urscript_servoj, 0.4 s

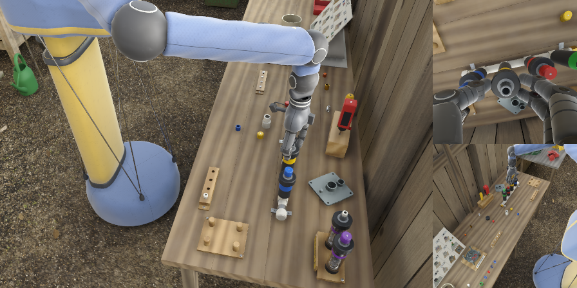R joints 87 52 -102 83 -75 -1 50, 827 -479 185, 2 0 -100, 33 94 0, 45, tips 0 -35 177, 15 33 178, -15 33 178. Torso joints 875. Base. Camera 720 -1337 1019, -11 70 -70, 99 16 0
servoj([1.5238, 0.9068, -1.7827, 1.4484, -1.3058, -0.0149, 0.8791])
rq_move(179)
set_thumb([0.000, -0.035, 0.177])
set_index([0.015, 0.033, 0.178])
set_middle([-0.015, 0.033, 0.178])
set_torso([0.875])
set_base([0.000, 0.000, 0.0000])

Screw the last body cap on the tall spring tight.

servoj([1.4856, 0.9138, -1.7051, 1.4480, -1.3512, -0.0385, 1.6590])
rq_move(204)
set_thumb([0.000, -0.023, 0.174])
set_index([0.015, 0.025, 0.176])
set_middle([-0.015, 0.025, 0.177])
set_torso([0.868])
